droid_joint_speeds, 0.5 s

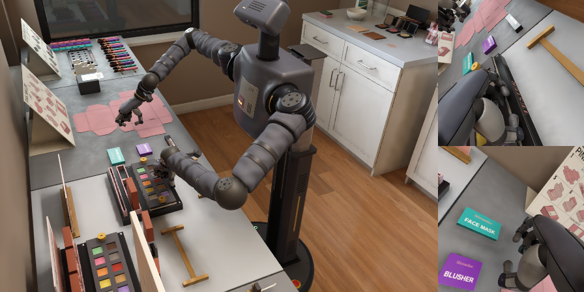R joints 74 85 -96 119 44 -49 63, 470 -401 111, 0 0 -100, 99 -17 0, 21, tips 17 22 106, 17 72 107, 6 43 74, -10 41 66, -21 39 60. L joints 63 25 -91 101 74 -47 -17, 410 -56 40, 0 0 -100, 1 100 0, 21, tips 17 -22 106, 17 -72 108, 6 -43 74, -10 -40 66, -21 -39 60. Torso joints 721. Base. Camera 726 1104 1019, -34 -75 -56, -91 41 1

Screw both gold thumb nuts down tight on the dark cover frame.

[0.06, 0.05, 0.09, -0.07, 0.74, 0.30, -1.25, 0.80, 0.001, 0.003, 0.001, 0.001, 0.002, 0.001, 0.000, 0.000, 0.000, 0.000, 0.000, 0.000, 0.000, 0.000, 0.000, -0.04, 0.19, 0.15, 0.35, -0.67, -0.18, 1.12, 0.79, 0.000, 0.000, 0.002, 0.000, 0.003, 0.000, 0.000, 0.000, 0.000, 0.000, 0.000, 0.000, 0.003, 0.001, 0.001, 0.000, 0.000, 0.000, 0.000]
